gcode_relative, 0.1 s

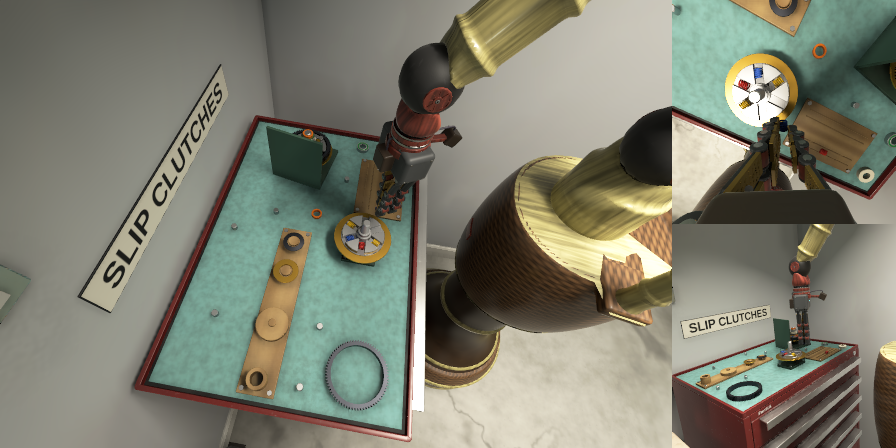R 441 152 93, 1 -1 -100, 63 -78 1, 11. Camera 452 542 609, 11 -51 -85, -94 -33 8

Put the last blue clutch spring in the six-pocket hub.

G91 G1 X-1.2 Y7.7 Z-4.2 A0.1 B0.0 C0.2 S8.2
